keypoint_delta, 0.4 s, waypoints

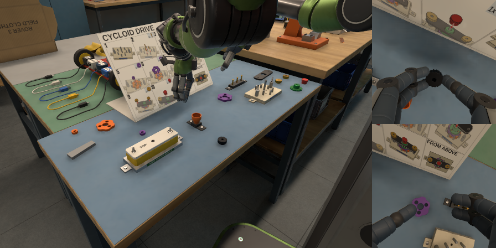R 144 318 858, -29 88 37, 36 -25 90, 49, tips 0 -34 131, 12 33 132, -12 33 132. L -8 383 735, -3 100 -4, 45 4 89, 18, tips 0 20 145, 12 -16 146, -12 -15 147. Base. Camera 449, 0 56 83, 100 0 0

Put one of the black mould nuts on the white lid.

R499500500499501497502499505t500500500i500501500m500501500 L500479501494499485507500511t500488496i500509497m500511496 B500500500
